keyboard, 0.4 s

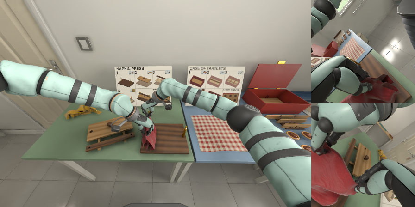R -40 430 380, 0 100 0, -100 0 1, 0, tips 12 33 106, 20 41 105, 5 38 105. L -41 429 270, 0 100 0, -100 0 1, 0, tips 12 -29 105, 20 -42 105, 5 -41 106. Base. Head 0 34. Camera 571, 0 67 74, 100 0 0

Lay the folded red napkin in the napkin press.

R> d34 f35 L> d35 f35 x1
